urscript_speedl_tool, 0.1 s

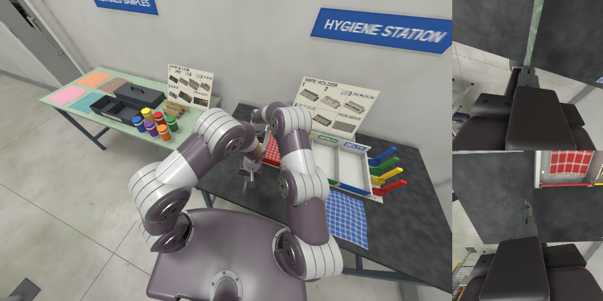R 148 684 510, 0 100 -1, 97 0 -23, 2. L 104 683 315, -1 100 0, 97 1 -24, 2. Base. Camera 865, 0 82 58, 100 0 0

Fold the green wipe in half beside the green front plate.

speedl(in_tool([0.000, 0.000, 0.000, 0.00, 0.00, 0.00]), a=5) # right
rq_move(255) # right
speedl(in_tool([0.000, 0.000, 0.000, 0.00, 0.00, 0.00]), a=5) # left
rq_move(255) # left
set_base([0.000, 0.000, 0.00])
